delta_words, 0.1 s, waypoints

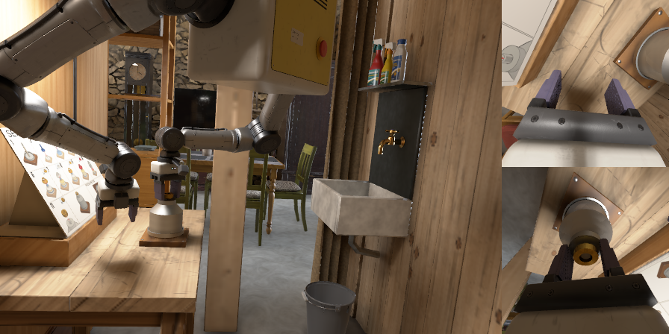R -241 259 1077, 0 100 0, -67 0 -74, 45. L -345 293 931, -18 94 29, 85 0 52, 73. Base. Camera 404, 1 14 99, 100 -7 0

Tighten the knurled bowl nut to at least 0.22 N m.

R up 1 ccw 16 L right 1 B500500500
